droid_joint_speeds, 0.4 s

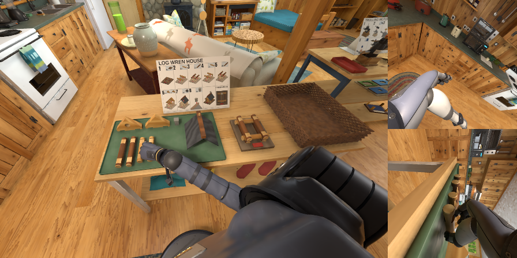R joints 3 11 -25 106 -5 -40 -45, 575 -129 22, 73 -32 -60, 48 87 11, 19, tips 15 23 124, 15 71 126, 6 44 74, -10 40 66, -21 39 60. L joints -37 100 77 129 63 -104 160, 485 384 507, 89 -7 -45, 6 -96 28, 96, tips 15 12 123, 21 -106 124, 4 -106 125, -13 -107 122, -28 -104 102. Torso joints 710. Base. Head -36 48. Camera 134 -76 622, 53 -37 -76, -58 -81 -1

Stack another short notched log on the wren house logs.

[0.00, 0.00, 0.00, 0.00, 0.00, 0.00, 0.00, 0.88, 0.000, 0.014, 0.000, 0.000, -0.014, 0.000, 0.000, 0.000, 0.000, 0.000, 0.000, 0.000, 0.000, 0.000, 0.000, 0.00, 0.00, 0.00, 0.00, 0.00, 0.00, 0.00, 0.00, 0.000, 0.000, 0.000, 0.000, 0.000, 0.000, 0.000, 0.000, 0.000, 0.000, 0.000, 0.000, 0.000, 0.000, 0.000, 0.000, 0.000, 0.000, 0.000, 0.00, 0.00]
